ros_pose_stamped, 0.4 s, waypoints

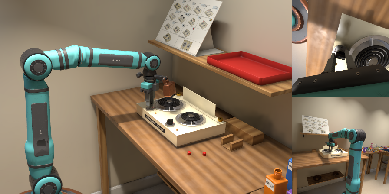R 599 -197 109, 0 0 -100, 98 18 -1, 28. Base. Camera -628 -1351 826, 67 64 -38, 69 -72 -1
pose: {position: {x: 0.5989, y: -0.1969, z: 0.1093}, orientation: {x: -0.639, y: -0.770, z: 0.003, w: 0.001}}
gripper: {position: 0.0285}
base: {forward: 0.0000, left: 0.0000, turn_left: 0.000}

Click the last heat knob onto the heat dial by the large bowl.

pose: {position: {x: 0.5987, y: -0.1976, z: 0.0974}, orientation: {x: -0.635, y: -0.772, z: 0.003, w: 0.001}}
gripper: {position: 0.0000}
